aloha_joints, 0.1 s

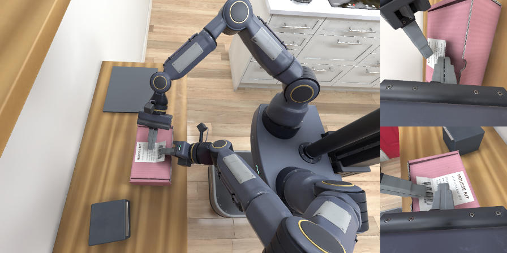R joints 17 56 35 80 4 38 96, 595 -4 981, 16 78 -61, 98 -18 2, 0. L joints 1 49 30 118 38 -49 38, 547 13 968, 80 -21 -56, -57 1 -82, 0. Torso joints 550. Base. Camera 502 222 1614, -7 -43 -90, -100 1 7
[0.023, 0.858, 0.520, 2.056, 0.659, -0.852, 0.671, 0.00, 0.305, 0.982, 0.614, 1.397, 0.075, 0.665, 1.673, 0.00, 0.550, 0.000, 0.000, 0.000]

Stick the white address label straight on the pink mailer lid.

[0.022, 0.855, 0.520, 2.055, 0.668, -0.841, 0.665, 0.00, 0.294, 1.005, 0.608, 1.400, 0.073, 0.637, 1.668, 0.00, 0.550, 0.000, 0.000, 0.000]
